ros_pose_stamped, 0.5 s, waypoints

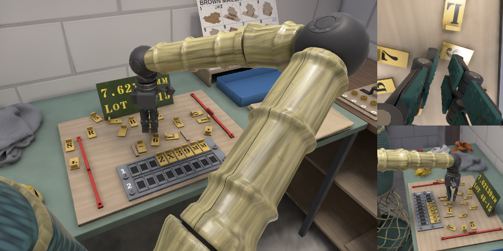R 680 -31 67, 0 0 -100, -98 -21 0, 16. Base. Camera -9 -295 632, 78 15 -61, 21 -98 2
pose: {position: {x: 0.6804, y: -0.0314, z: 0.0667}, orientation: {x: 0.779, y: -0.627, z: 0.000, w: 0.001}}
gripper: {position: 0.0160}
base: {forward: 0.0000, left: 0.0000, turn_left: 0.000}

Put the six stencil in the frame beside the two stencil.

pose: {position: {x: 0.6795, y: -0.0319, z: 0.0389}, orientation: {x: 0.780, y: -0.626, z: 0.001, w: 0.001}}
